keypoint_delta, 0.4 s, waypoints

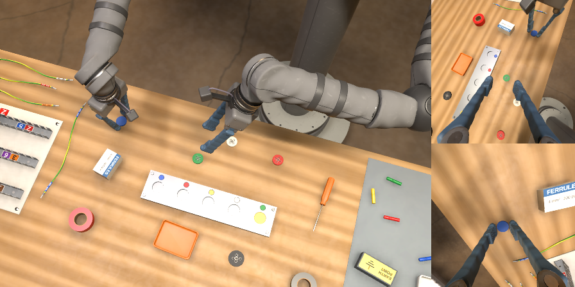R -278 1126 509, 0 100 0, -55 0 -83, 31. L -24 999 404, -48 86 -15, 6 21 98, 50. Camera 1147, -1 93 36, 100 1 0

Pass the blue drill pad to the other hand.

R501508501500500493499500506
